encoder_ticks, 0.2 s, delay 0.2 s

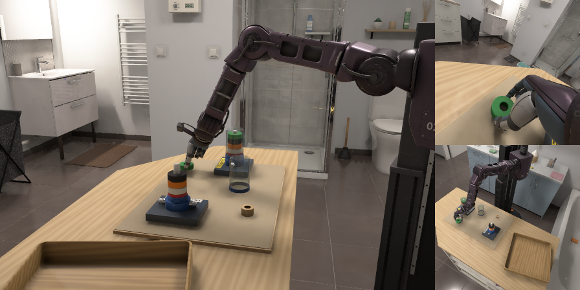R joints -7 106 -76 81 -116 29 -7, 81 -721 862, 21 -29 -93, -81 -59 0, 26, tips 13 12 104, 12 62 105, 6 38 53, -8 35 48, -18 35 43. Torso joints 681. Base. Camera 1010 12 1282, -80 -53 -29, -55 83 0
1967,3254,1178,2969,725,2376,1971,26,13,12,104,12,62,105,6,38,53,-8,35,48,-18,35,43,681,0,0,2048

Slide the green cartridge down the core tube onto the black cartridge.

1991,3363,1264,3150,649,2477,2003,11,14,26,102,14,49,103,6,38,53,-8,35,47,-18,35,43,681,0,0,2048
